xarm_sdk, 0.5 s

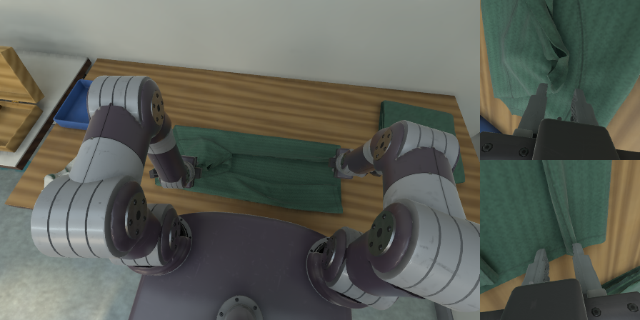R 436 -288 35, 45 -12 -88, 89 3 46, 33. L 335 222 53, 50 6 -87, -87 1 -50, 34. Base. Head 8 62. Camera 5 9 794, 46 7 -88, 14 -99 0
right.set_servo_cartesian([435.9, -287.7, 35.4, 152.7, 6.7, 88.2])
right.set_gripper_position(303)
left.set_servo_cartesian([335.5, 222.2, 53.1, -150.1, 3.3, -89.1])
left.set_gripper_position(305)
base.move(0.0, 0.0, 0.0)
head.move(8.1, 62.0)

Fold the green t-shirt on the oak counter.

right.set_servo_cartesian([417.3, -284.6, 50.3, 162.4, 4.8, 89.2])
right.set_gripper_position(339)
left.set_servo_cartesian([328.8, 222.6, 68.7, -159.9, 2.5, -89.7])
left.set_gripper_position(342)
base.move(-0.1, 0.1, 0.0)
